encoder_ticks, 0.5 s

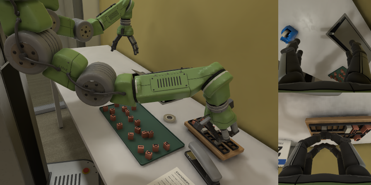R joints 14 3 46 54 41 -94 -90, 645 -281 78, 45 11 -89, -24 97 0, 0, tips 19 -5 145, 18 5 146, -18 5 146, -18 -5 146. L joints 34 -20 80 56 111 158 -134, 409 421 162, 0 0 -100, 86 -50 0, 126, tips 18 74 147, 18 -74 147, -18 -74 147, -18 74 147. Torso joints 684. Base. Camera 233 -716 504, 21 85 -48, 98 -21 6
2207,2079,2572,2664,2513,984,1027,0,19,-5,145,18,5,146,-18,5,146,-18,-5,146,2439,1824,2958,2688,3310,3850,529,126,18,74,147,18,-74,147,-18,-74,147,-18,74,147,684,0,0,2048

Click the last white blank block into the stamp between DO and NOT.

2207,2081,2558,2659,2505,1002,1016,0,19,22,127,18,-34,117,-18,-36,115,-18,36,115,2436,1829,2956,2685,3309,3850,531,126,18,74,147,18,-74,147,-18,-74,147,-18,74,147,684,0,0,2048
